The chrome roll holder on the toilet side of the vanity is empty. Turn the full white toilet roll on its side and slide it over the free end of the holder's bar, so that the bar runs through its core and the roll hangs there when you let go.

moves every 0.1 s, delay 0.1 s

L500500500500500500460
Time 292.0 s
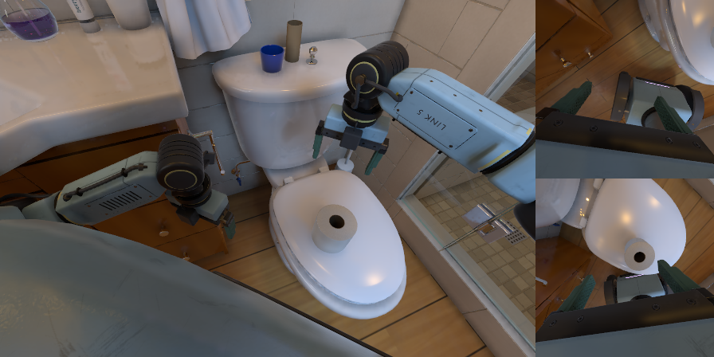C553 R542600335500600500591500459110e587553276 L466623307500600499591500459110e397587287

R506500494 L510501501500499500460e508502508
R516500484 L524502503500498500460e521505519
R525500475 L540503505500497500465e534506530
R529501470 L552504506500496500500e544503538
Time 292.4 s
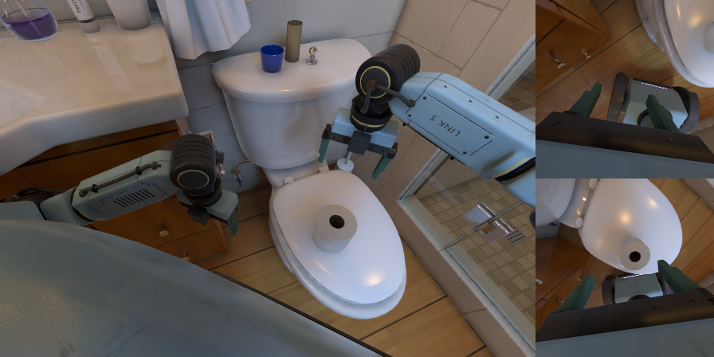C553 R548600329500600500591500459110e595555271 L476624308500600499592500461070e405588294

R530500468 L559505508500495500500e552499541
R531500468 L562505508500495499500e555493539
R531500468 L563505508500495499500e556487536
R531500468 L564505508500494499500e558487528
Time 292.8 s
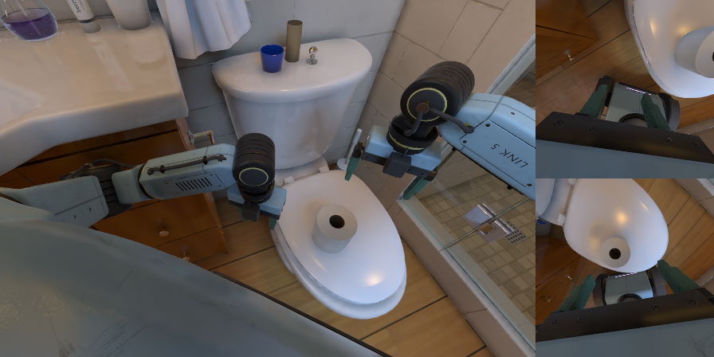C553 R562600316500600500591500459110e609557259 L501626312499600499595500468058e429586311

R531501468 L564505508500494499500e560495515
R530500468 L564505507500495499500e561500504
R530500469 L563506507500495499500
R530500469 L564506508500495499500
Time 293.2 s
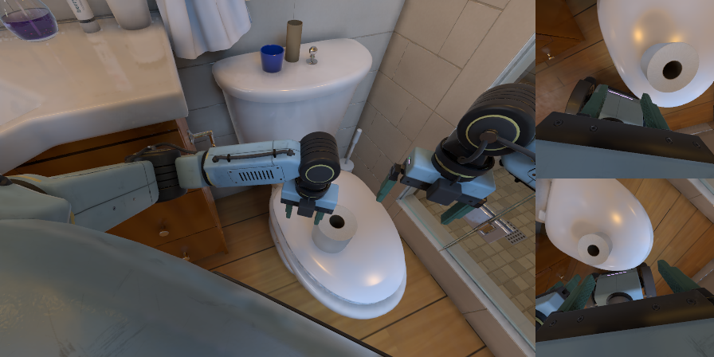C553 R575600302500600500591500459110e621557244 L529629315499600500597501476058e455584315

R527500472 L561506507500495499500
R522500478 L556505506500495499500
R513500486 L545504505500496499500
R505500494 L535503504500497499500
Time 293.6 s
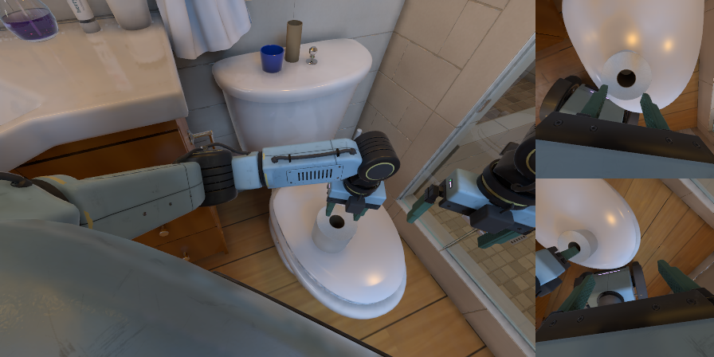C553 R584600292500600500591500459110e627555232 L552631318499600500599501483058e478580310

R501500499 L521503502
hold
L501501500
hold
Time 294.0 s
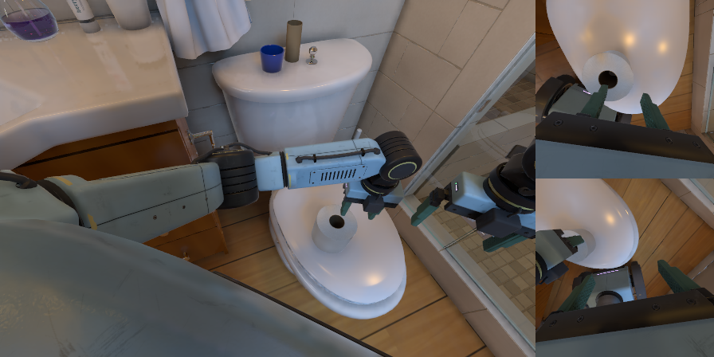C553 R584600292500600500591500459110e627555232 L557631319500600500599500484058e484578308

hold
L500508499
L501519499
L500524499
L500523500
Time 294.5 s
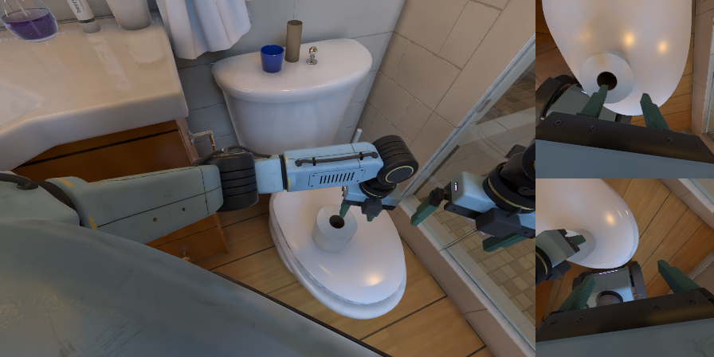C553 R584600292500600500591500459110e627555232 L558635319500600500599500484058e484579307

L500516500
L500507500
hold
hold
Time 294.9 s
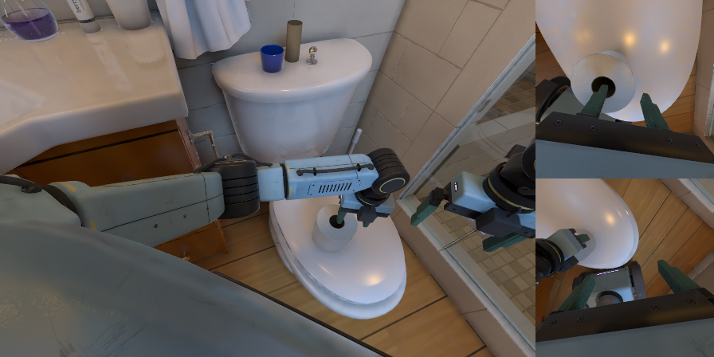C553 R584600292500600500591500459110e627555232 L558642319500600500599500484058e484581305

L500501500
L500509500
L500518500
L500522500
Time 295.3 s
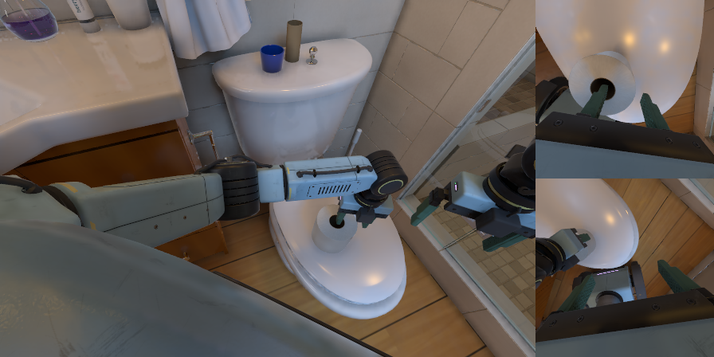C553 R584600292500600500591500459110e627555232 L558644319500600500599500484058e484581305

L499520500
L499512500
hold
hold
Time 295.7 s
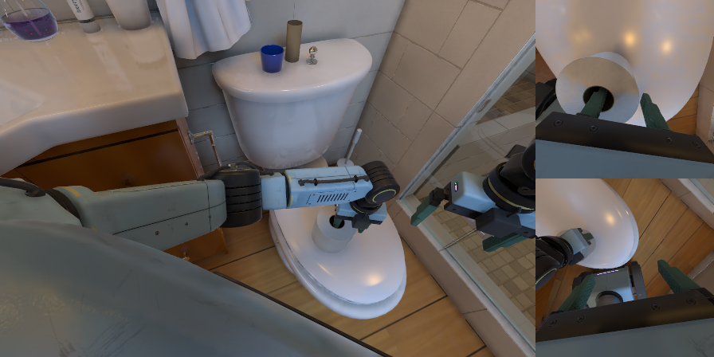C553 R584600292500600500591500459110e627555232 L557651319500600500599500484058e486583302

L500500500500500500471
hold
hold
hold
hold
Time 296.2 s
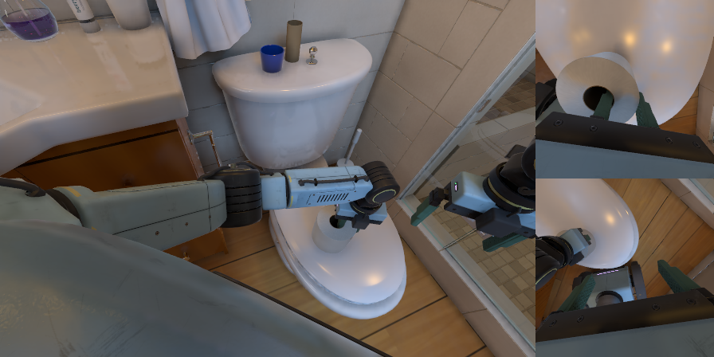C553 R584600292500600500591500459110e627555232 L557651319500600500599500484034e486583302

hold
L500500500500500500494
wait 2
L498486501501500500500e495496508
L496473502504499500500
L491468507513499501500
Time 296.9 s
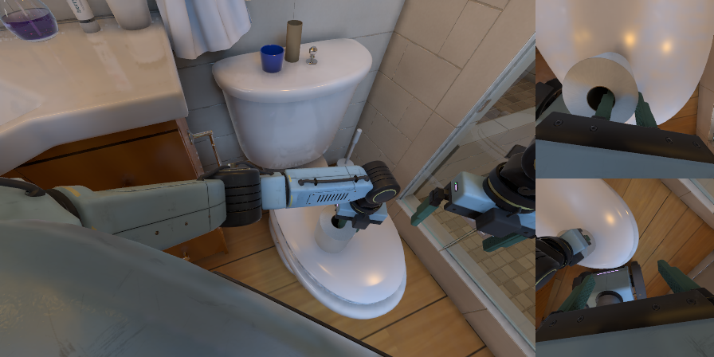C553 R584600292500600500591500459110e627555232 L557647319500600501599500484032e483582305

L485470509521499503500
L479471511525498503500
L475473512526498503500
L474480513524498503500
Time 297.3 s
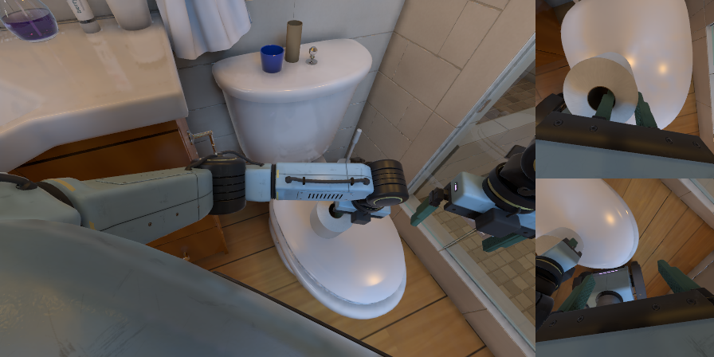C553 R584600292500600500591500459110e627555232 L551636322498596527599506487032e478582309

L474486512522498503500
L474489511523498503500e488498508
L474490511525498503500
L473491511526498504500
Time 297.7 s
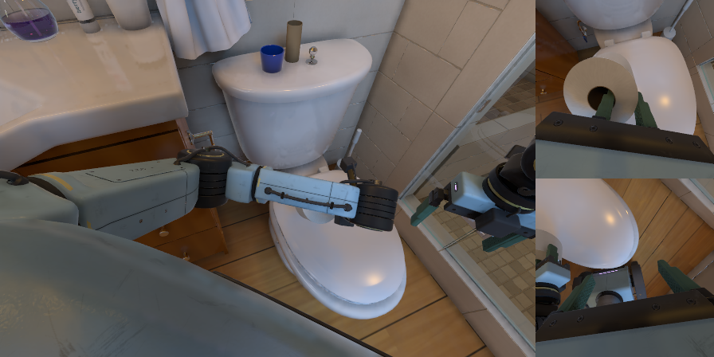C553 R584600292500600500591500459110e627555232 L538629328493578562599514494032e470581313

L471492511526498504500
L474493510523499502500e488506499
L476495509520499502500e478525484
L476496508518498503500e472537471
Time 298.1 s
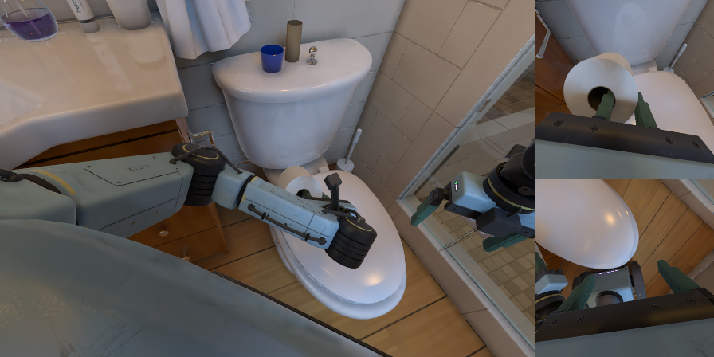C553 R584600292500600500591500459110e627555232 L527625332489551585598518501032e463586311

L473496507519498503500e473531474
L476495507518499503500e478518484
L486496504512499502500e488509492
hold
